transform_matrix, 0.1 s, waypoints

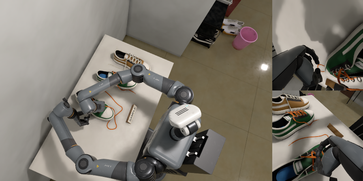R 532 7 114, 46 -1 -89, -74 -55 -38, 0, tips 18 38 108, 24 51 110, 6 45 64, -14 43 56. L 514 84 100, -61 -67 -42, 16 -62 77, 3, tips 17 -32 107, 25 -60 109, 6 -44 75, -13 -40 67. Base. Camera 238 274 1452, 8 -35 -93, -86 -50 11
right matrix: 0.489 -0.741 0.461 0.532 -0.832 -0.555 -0.009 0.007 0.262 -0.379 -0.887 0.114; gripper: 0.000; thumb: 0.018 0.038 0.108; index: 0.024 0.051 0.110; middle: 0.006 0.045 0.064; ring: -0.014 0.043 0.056
left matrix: 0.775 0.156 -0.612 0.514 -0.405 -0.621 -0.671 0.084 -0.484 0.768 -0.418 0.100; gripper: 0.003; thumb: 0.017 -0.032 0.107; index: 0.025 -0.060 0.109; middle: 0.006 -0.044 0.075; ring: -0.013 -0.040 0.067
base: 0.000 0.000 0.000

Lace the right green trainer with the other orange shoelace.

right matrix: 0.427 -0.826 0.368 0.525 -0.870 -0.486 -0.080 0.006 0.245 -0.286 -0.926 0.108; thumb: 0.018 0.044 0.105; index: 0.024 0.045 0.106; middle: 0.006 0.045 0.063; ring: -0.013 0.041 0.058
left matrix: 0.772 0.159 -0.616 0.513 -0.403 -0.627 -0.667 0.085 -0.492 0.763 -0.420 0.099; gripper: 0.004; thumb: 0.018 -0.032 0.108; middle: 0.006 -0.044 0.074; ring: -0.013 -0.041 0.067
base: 0.000 0.000 -0.001
